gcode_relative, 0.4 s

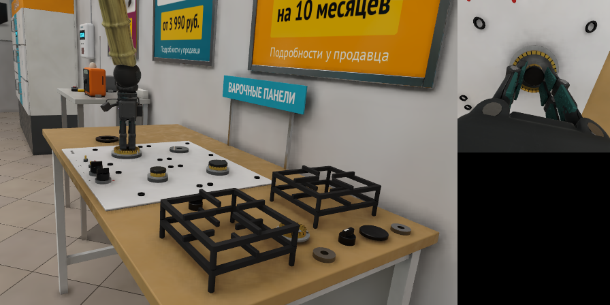R 656 -5 51, 0 0 -100, 43 90 0, 35. Base. Camera 69 -1113 344, 68 70 -24, 73 -68 7

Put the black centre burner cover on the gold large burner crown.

G91 G1 X-0.5 Y0.2 Z-2.7 A0.0 B0.0 C0.0 S25.6
